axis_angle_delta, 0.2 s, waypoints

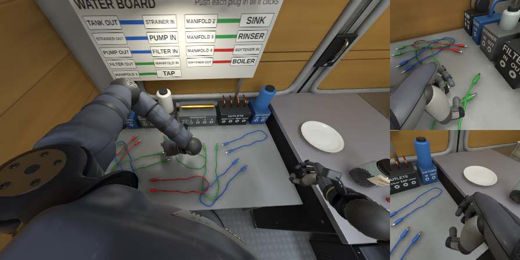R 419 -241 204, 18 47 -86, 93 -36 0, 14, tips 17 26 107, 17 67 107, 6 44 74, -10 40 66, -22 39 60. L 386 291 73, 43 25 -86, 50 -86 0, 13, tips 17 -27 106, 17 -66 107, 6 -43 74, -10 -40 66, -21 -39 59. Base. Head 25 54. Camera 116 30 701, 53 25 -81, 42 -91 0

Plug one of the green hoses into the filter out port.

right position: 0.0 0.0 0.0; gripper: 1.4; thumb: 0.0 0.0 0.0; index: 0.0 0.0 0.0; middle: 0.0 0.0 0.0; ring: -0.1 0.0 0.0; little: 0.1 0.0 0.0
left position: 1.3 1.9 -0.2; rotation: 0.06 -0.02 1.00 11.5; gripper: 1.4; thumb: 0.0 0.0 0.0; index: 0.0 -0.2 0.0; middle: 0.0 0.0 0.1; ring: 0.0 0.0 0.1; little: 0.0 0.0 0.0
base: 0.0 0.0 0.0
head: -0.1 0.0
